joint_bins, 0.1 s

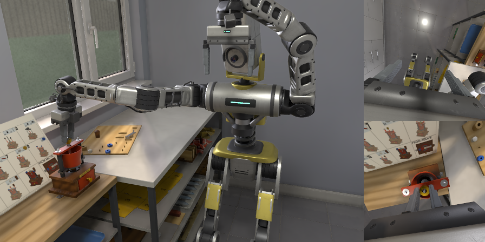R joints 101 9 83 68 80 89 11, 410 -601 210, 0 -17 -98, -100 0 0, 24. L joints 147 -3 -116 43 -32 115 -134, 403 13 485, 0 0 -100, 0 -100 0, 110. Torso joints 359. Base. Camera 1202 189 624, -88 -35 -33, -36 93 -3

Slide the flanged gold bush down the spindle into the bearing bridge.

128 128 128 128 128 128 128 32 128 128 128 128 128 128 128 255 128 128 128 128
